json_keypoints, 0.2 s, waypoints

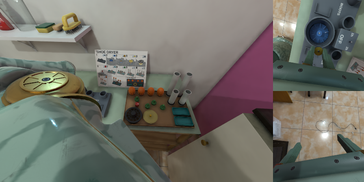R -203 -389 499, -41 -35 -84, -84 49 21, 110. L 59 579 924, -16 15 -98, 65 76 0, 24. Base. Head 50 49. Camera 109 60 1391, 43 50 -75, 76 -65 0
{"right": {"points": [-153.5, -347.3, 600.2, -147.9, -421.5, 485.7, -257.7, -357.3, 512.6]}, "left": {"points": [78.5, 561.3, 1041.5, 73.1, 595.3, 924.5, 44.5, 562.1, 924.4]}, "base": [0.0, 0.0, 0.000], "head": [0.867, 0.851]}

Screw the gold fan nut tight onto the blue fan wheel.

{"right": {"points": [-153.9, -346.9, 600.2, -148.0, -421.4, 486.1, -257.8, -357.0, 512.2]}, "left": {"points": [48.9, 587.4, 1025.2, 32.4, 610.3, 908.1, 21.4, 593.0, 908.1]}, "base": [0.0, 0.0, 0.001]}
